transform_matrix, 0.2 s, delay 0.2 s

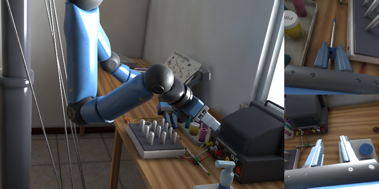R 428 -438 284, 82 7 -57, 9 -100 0, 40. L 566 70 28, 0 -80 -60, -100 -1 0, 21. Base. Camera -41 -1144 610, 32 89 -31, 95 -30 12
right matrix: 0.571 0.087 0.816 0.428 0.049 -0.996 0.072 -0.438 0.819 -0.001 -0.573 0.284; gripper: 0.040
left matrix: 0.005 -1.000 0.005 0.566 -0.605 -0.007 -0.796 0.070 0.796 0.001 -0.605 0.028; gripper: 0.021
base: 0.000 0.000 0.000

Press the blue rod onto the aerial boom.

right matrix: 0.571 0.087 0.816 0.428 0.049 -0.996 0.072 -0.439 0.819 -0.001 -0.573 0.284
left matrix: 0.063 -0.995 0.080 0.568 -0.610 -0.102 -0.786 0.080 0.790 0.000 -0.613 0.071; gripper: 0.000
